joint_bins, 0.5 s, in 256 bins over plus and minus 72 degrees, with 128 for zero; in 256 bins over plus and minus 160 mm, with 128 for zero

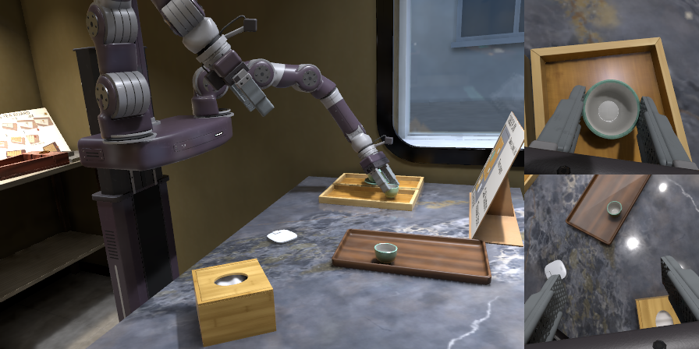R joints 17 0 7 127 54 38 80, 418 -178 417, 43 39 -81, 67 -74 0, 94. L joints 41 85 1 60 72 34 58, 565 474 56, 59 -20 -79, -31 -95 0, 52. Torso joints 780. Base. Camera 823 -949 503, -45 85 -26, 89 45 -8

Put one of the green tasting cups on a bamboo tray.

128 128 128 128 128 128 128 255 128 132 127 124 127 128 129 184 128 128 128 128
